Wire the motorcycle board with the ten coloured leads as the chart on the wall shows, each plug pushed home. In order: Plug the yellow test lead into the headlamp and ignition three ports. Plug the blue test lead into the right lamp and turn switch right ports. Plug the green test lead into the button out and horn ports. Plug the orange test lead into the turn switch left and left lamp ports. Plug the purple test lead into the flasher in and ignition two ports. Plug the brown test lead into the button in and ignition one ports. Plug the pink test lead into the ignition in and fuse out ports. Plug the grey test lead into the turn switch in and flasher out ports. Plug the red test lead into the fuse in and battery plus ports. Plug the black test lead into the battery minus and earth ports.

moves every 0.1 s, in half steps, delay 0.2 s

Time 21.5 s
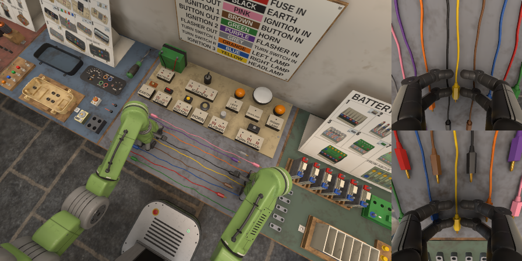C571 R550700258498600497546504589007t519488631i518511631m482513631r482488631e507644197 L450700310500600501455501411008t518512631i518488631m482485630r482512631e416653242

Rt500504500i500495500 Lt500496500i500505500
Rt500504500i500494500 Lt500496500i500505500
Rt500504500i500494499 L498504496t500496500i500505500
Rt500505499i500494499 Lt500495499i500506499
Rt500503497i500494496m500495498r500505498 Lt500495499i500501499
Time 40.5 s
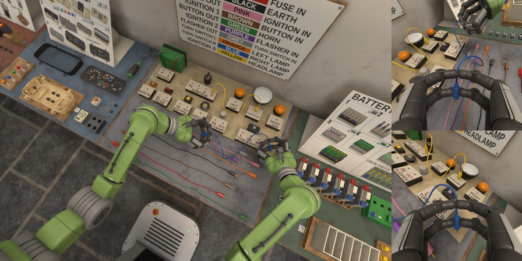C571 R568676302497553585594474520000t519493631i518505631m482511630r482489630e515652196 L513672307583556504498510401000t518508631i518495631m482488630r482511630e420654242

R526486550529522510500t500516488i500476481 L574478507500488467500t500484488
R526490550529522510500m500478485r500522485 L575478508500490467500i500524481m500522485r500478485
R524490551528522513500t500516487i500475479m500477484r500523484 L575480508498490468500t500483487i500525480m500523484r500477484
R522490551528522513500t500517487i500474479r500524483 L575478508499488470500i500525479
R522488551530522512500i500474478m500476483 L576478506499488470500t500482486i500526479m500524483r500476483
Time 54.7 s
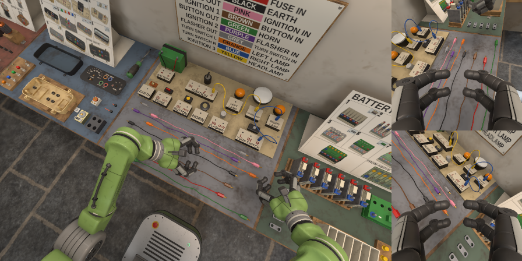C571 R560663265491568573588470538022t518481631i518519631m482519630r482481630e513647173 L497663282570571502487515402022t519519631i518481630m482481630r482519630e418652223

hold
hold
hold
hold
hold
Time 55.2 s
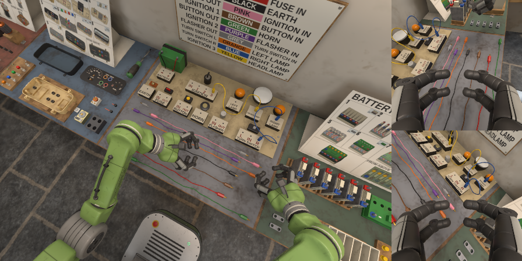C571 R560664268491569572587470538022t518481631i518519631m482519630r482481630e512647173 L496664285571571501487514402022t519519631i518481630m482481630r482519630e418652223

hold
R497500499 L496500500
R491504486495496498500 L482504495501502506500
R484512476488490494500 L466510494502504513500
R477524467480486490500 L447522496503506521500
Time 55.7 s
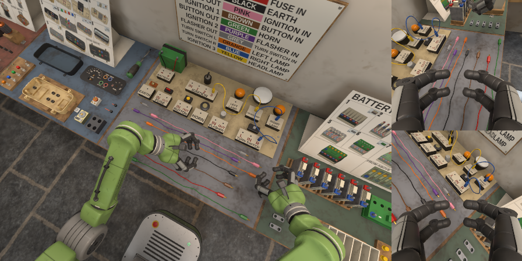C571 R560665269491569572587471539022t518481631i518519631m482519630r482481630e512647173 L496665286570571501487514402022t519519631i518481630m482481630r482519630e418651223

R470534461472482489500 L431532500504510527500
R469536459470478488500 L421538502503510530500
R469538457470478488500 L419540501504510531500
R469536457470478488500 L418540499505510533500
R468538456470478488500 L418538499505512533500
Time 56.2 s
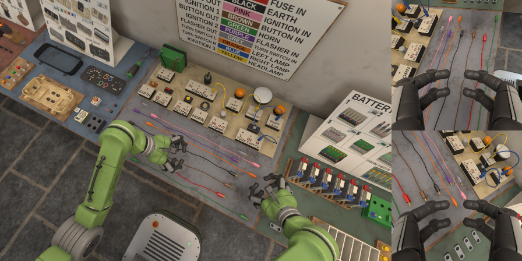C571 R553673259489583554577473558022t518481631i518519631m482519630r482481630e509646172 L480673285554584499477513403022t519519631i518481630m482481630r482519630e415650221

R468538456469478486500 L420538499503512534500
R466538456467478487500 L420540499503510534500
R467536458468480489500 L420540499505510533500
R469538457470480488500 L418540499505510533500
R469538457470478488500 L419538501505510533500
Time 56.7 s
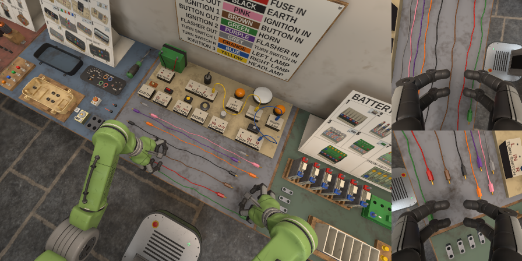C571 R545683247491596528561483577022t518481631i518519631m482519630r482481630e505646171 L458684285528596498465508407022t519519631i518481630m482481630r482519630e413650219

R467538458470478488500 L424538499504510531500
R473532466475484490500 L439530498503508525500
R481524474483488493500 L457522498502506519500
R490510485491494495500 L478510500
L492502497500500504500
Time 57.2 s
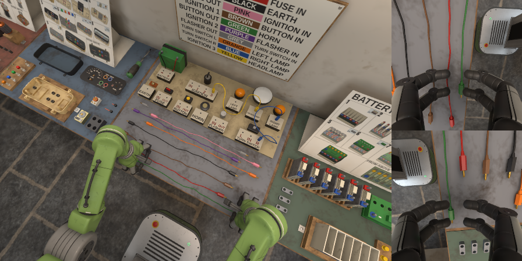C571 R538693237499600503546498589022t518481631i518519631m482519630r482481630e501647169 L439693286503600500456501410022t519519631i518481630m482481630r482519630e411653216

R499500498498500501500
hold
hold
hold
R499498498
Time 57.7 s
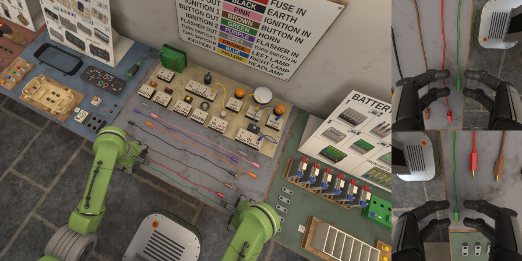C571 R537694235500600500545500589022t518481631i518519631m482519630r482481630e501647169 L437694285500600500456500410022t519519631i518481630m482481630r482519630e411653216

hold
R501500497
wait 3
R499506498 L498506496500498500500
R500512496 L500512496500496500500
R500520496502498499500 L499522494500494500500
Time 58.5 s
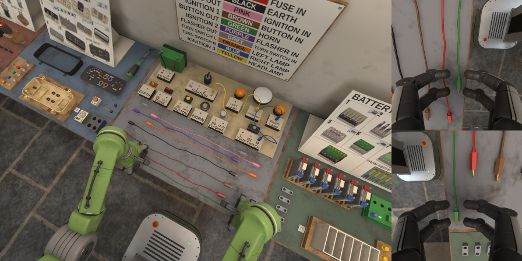C571 R537694235500600500545500589022t518481631i518519631m482519630r482481630e501647169 L437694285500600500456500410022t519519631i518481630m482481630r482519630e411653216

R501524497 L499526494
R501524497 L499524494502498499500
R501516497 L499516498502498499500
R499508498 L499508498
L499502498
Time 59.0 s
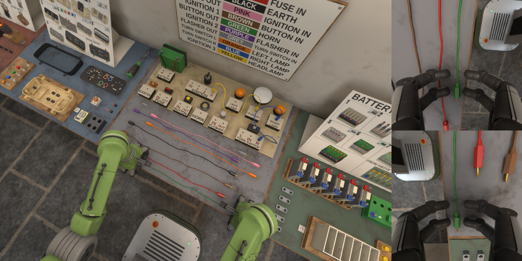C571 R538700235500600500544500590022t518481631i518519631m482519630r482481630e501650168 L437700285500600500459500409022t519519631i518481630m482481630r482519630e411656214

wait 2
Rt500505500i500495500m500495500r500505500 Lt500495500i500505500m500505500r500495500
hold
Ri500495500m500495500 Li500505500m500505500r500495500
Rt500503500i500495500m500495500r500505500 Lt500497500i500505500m500505500r500495500
Rt500503500i500495500m500495500r500505500 Lt500497500i500505500m500505500r500495500
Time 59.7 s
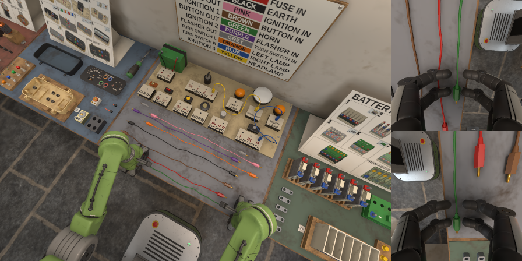C571 R538700235500600500544500590014t518485631i518515631m482515630r482485630e500650168 L437700285500600500460500409014t519515631i518485630m482484631r482515630e411656214

Rt500503500i500495500m500495500r500505500 Li500505500m500502500r500500501
Rt500504500i500495500m500501500r500499500 Lt500497500i500505500m500499500r500501500
Rt500504500i500495500 Lt500496500i500505500m500499499
Rt500504500i500495500m500501499r500499499 Lt500496500i500505500
Rt500504500i500495500 Lt500496500i500505500
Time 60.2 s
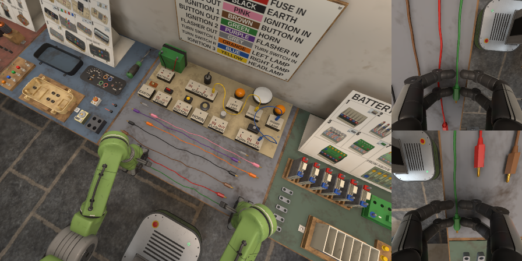C571 R538700235500600500544500590003t518490631i518509631m482513631r482486631e501650168 L437700285500600500460500409003t519511631i518492631m482486631r482514631e411656214

Rt500505500i500494500 Lt500496500i500505500
Rt500505499i500494499 Lt500495500i500506500
Rt500503497i500494496m500495498r500505498 Lt500499499i500502499m500501500r500499500
Rt500510492i500484488m500485492r500515492 Lt500493494i500512492m500511495r500488494
Rt500514489i500479484m500480488r500520488 Lt500486489i500521483m500520488r500479487
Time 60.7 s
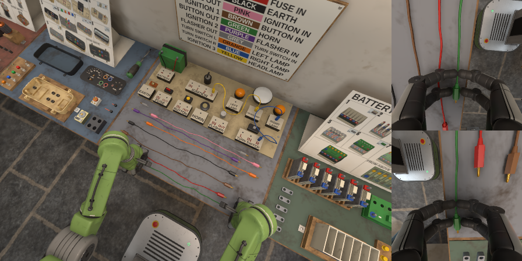C571 R538700235500600501544499590000t518493633i518506633m482514631r482486631e501650168 L437700284500600500460501409000t519508632i518494633m482486630r482514631e411656214

Rt500511492i500484489m500486492r500515492 Lt500486489i500522483m500520487r500480487
Rt500508495i500488493m500490495r500511495 Lt500488492i500518488m500515491r500484491
Rt500505496i500492495m500494497r500506497 Lt500489493i500516489m500513493r500487493
Rt500504497i500494496m500496498r500505498 Lt500489492m500514492r500486492
Lt500488492i500518488m500515492r500485492
Ri500493496 Lt500488491i500518487m500516491r500484491
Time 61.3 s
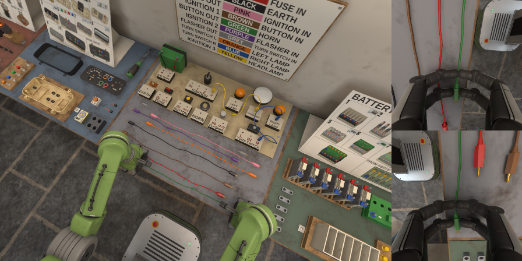C571 R538700235500600500544500590000t518493631i518505631m482512630r482487630e501650168 L437700285500600500460500409000t519508631i518495631m482489629r482511629e411656214

Lt500487491i500519486
R499498498 L499498498i500520486m500517490r500483490
R498484501501500502500 L500484500t500486490i500520485m500518489r500482489
R495468504502502504500 L501466502498500496500i500521484m500519488r500482488
R488452517507504510500t500505497m500495498r500505498e508486512 L508450507498496487500t500485489i500522483r500481487
R478444528512504516500i500492495m500494497r500506497e510480515 L515444513499494479500m500520487r500480487e500484509
R470446543517506521500t500506496i500491495m500493497r500507497 L519448517496492473500t500484488i500523482m500521486r500479486
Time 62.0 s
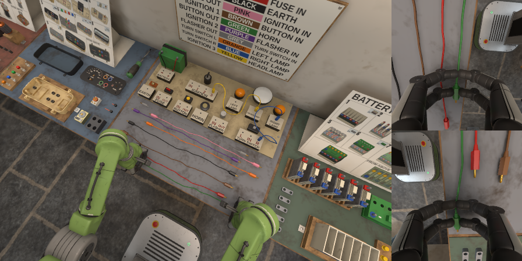C571 R536695237497600502545499589000t518493631i518505631m482512630r482488630e501648169 L438694285504600500460501408000t519507631i518496631m482489630r482511630e411653215

R464454550520506524500i500490494r500508496 L524454522493490468500i500524481r500479485
R462456556522508527500t500507496i500489494m500492496 L525456524494490465500t500483487i500524480m500522484r500478484
R463454553522508527500t500508495i500489493m500491495r500509495 L525456524497490466500i500526478m500523484r500477484
R463454553522508527500i500488493m500490495r500510495 L524456522497490466500t500483486i500527477m500524483r500477483
R461456552522506527500t500509494i500487492m500489494r500511494 L524454522496490464500
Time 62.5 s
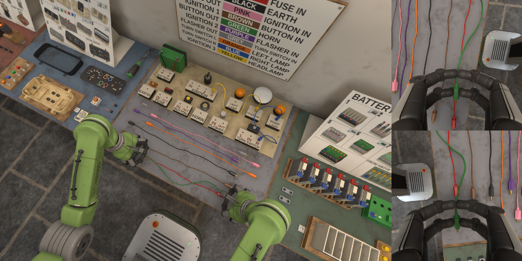C571 R527682250477595520551494586000t518493631i518505631m482511630r482488630e504642173 L445682291531595497469507405000t519507631i518495632m482488630r482510630e410648221

R462456554522506527500i500486491r500512494 L524456522496490464500
R463456553522508527500t500510493i500485490m500488493r500513493 L524456522497490466500
R463456553522508527500m500487493 L526456521495490467500
R464456550522508527500t500511492i500484489m500486492r500514492 L523458520495490467500
R471464541519506522500i500483488m500485491r500515491 L519466516498492472500
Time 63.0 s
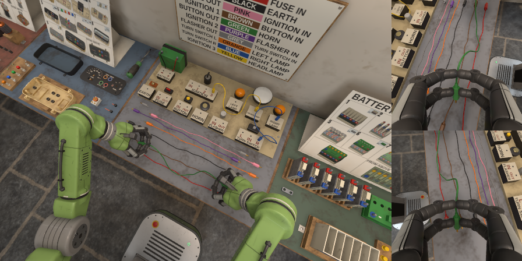C571 R517670265458582538558492581000t518493631i518505631m482511630r482488630e506640177 L452670297559581498481511402000t519507631i518495632m482488630r482510630e408645226

R480476527514504515500t500512492i500482488r500516491 L513476509498494481500
R488488512t500512491i500482487m500484490r500516490 L507484505499496489500
Rt500513490i500481486m500483489r500517489
Rr500518489
Rt500514490i500480485m500482488r500519488
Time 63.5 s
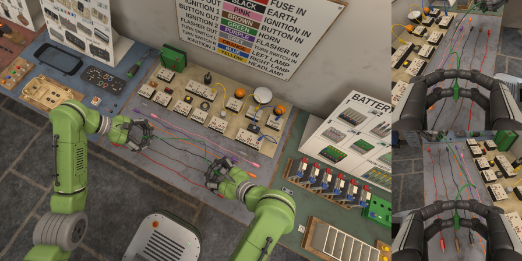C571 R512665272450573547562492578000t518493631i518505631m482511630r482488630e506640178 L456664300570571500488512401000t519507631i518495632m482488630r482510630e407645227

Rt500514489i500479484m500481487
Rt500515489m500480487r500520487
Ri500478483m500480486r500521486 L500500496
Rt500516488i500477482m500479485 L502500495
Rm500478485r500522485
Rt500517487i500476481m500478484r500523484
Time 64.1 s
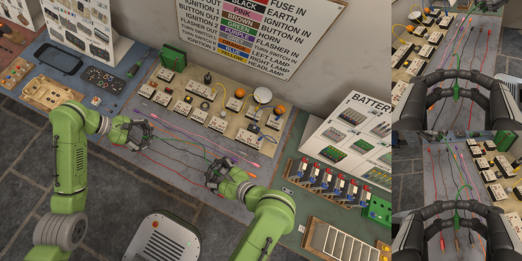C571 R512665272450572547562491578000t518493631i518505631m482511630r482488630e506640178 L456665300570571500488512401000t519507631i518495632m482488630r482510630e407645227

Ri500475480m500477484
Rt500517486i500475479m500477483r500524483
Rt500518486i500474479m500476483
B501500500
B503500500
B505500500
B506500500
B507500500
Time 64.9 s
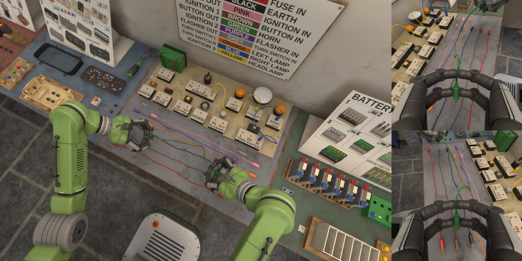C571 R512664273450572547562491578000t518493631i518505631m482511630r482488630e507640179 L456665300570571500488512401000t519507631i518495632m482488630r482510630e407645228

B509500500
B510500500
B510500500
B510500500
L499498498 B511500500
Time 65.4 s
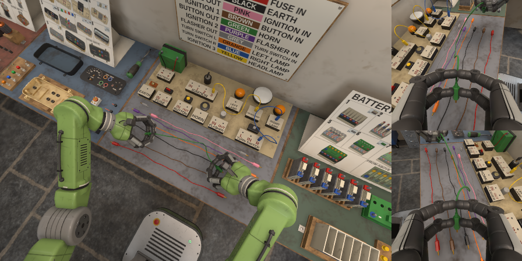C571 R514665277450572547562491578000t518493631i518505631m482511630r482488630e509640183 L458665304570571500488512401000t519507631i518495632m482488630r482510630e410645232

B511500500
B510500500
B509500500
B509500500
B508499500
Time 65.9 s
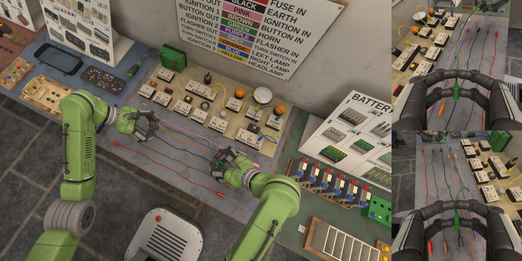C571 R517665282450572547562492578000t518493632i518505631m482511630r482488630e511640188 L461665310570571500488512401000t519507631i518495632m482488630r482510630e412645237

B506499500
B504500500
B503500500
hold
B501500500
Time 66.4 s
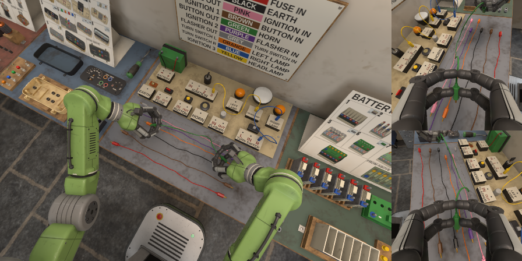C571 R518665284450572547562492578000t518493632i518505631m482511630r482488630e513640190 L462665312570571500488512401000t519507631i518495632m482488630r482510630e413645239

B502501500
B504500500
Rm500476482 B505500500
B507500500
B508500500
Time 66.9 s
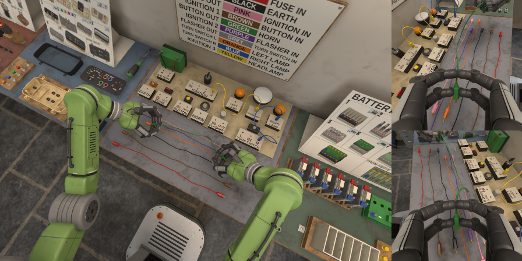C571 R519664285450572547562491578000t518493632i518505631m482511630r482488630e513640192 L462665313570571500488512401000t519507631i518495632m482488630r482510630e414645241

B509500500
B510500500
B510500500
B510500500
B510500500
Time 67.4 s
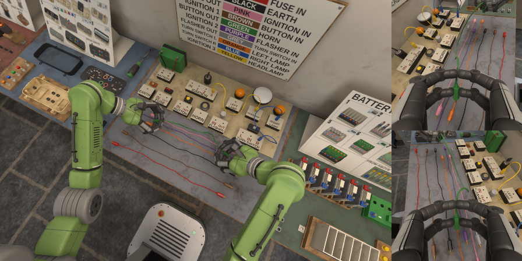C571 R521665290450572547562491578000t518493632i518505631m482511630r482488630e515640196 L465665317570571500488512401000t519507631i518495632m482488630r482510630e416645245

B511500500
B510500501
B509500500
B508500500
B506500500
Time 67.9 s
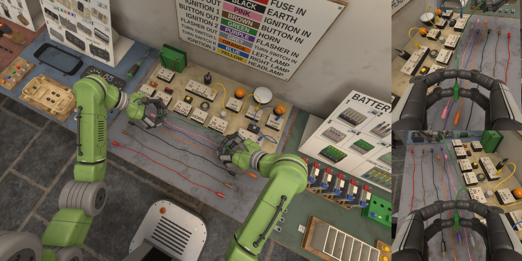C571 R523665294450572547562492578000t518493632i518505631m482511630r482488630e518640200 L467665322570571500488512401000t519507631i518495632m482488630r482510630e418645250

B505500500
hold
hold
B502500500
B504500500
